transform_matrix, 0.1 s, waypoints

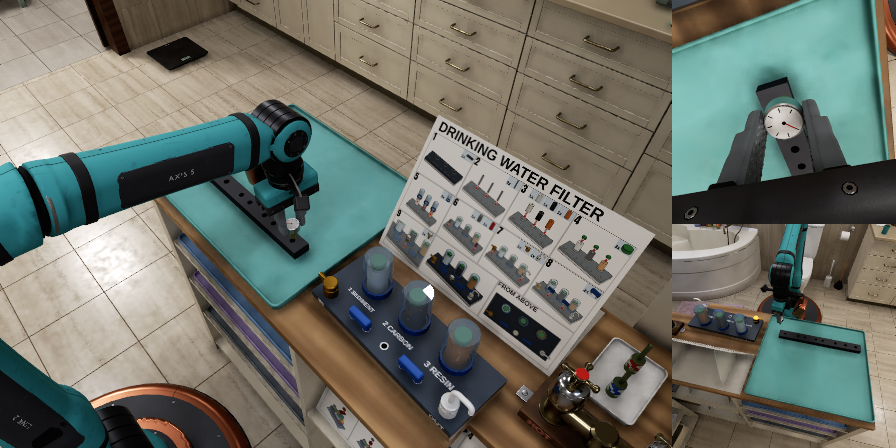R 543 -120 119, 0 0 -100, -94 35 0, 31. Camera 48 -571 844, 55 38 -74, 54 -84 -3
matrix: -0.348 -0.938 0.000 0.543 -0.938 0.348 0.004 -0.120 -0.004 0.001 -1.000 0.119; gripper: 0.031

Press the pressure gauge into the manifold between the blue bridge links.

matrix: -0.342 -0.940 0.000 0.477 -0.940 0.342 -0.004 -0.197 0.004 -0.002 -1.000 0.136; gripper: 0.021
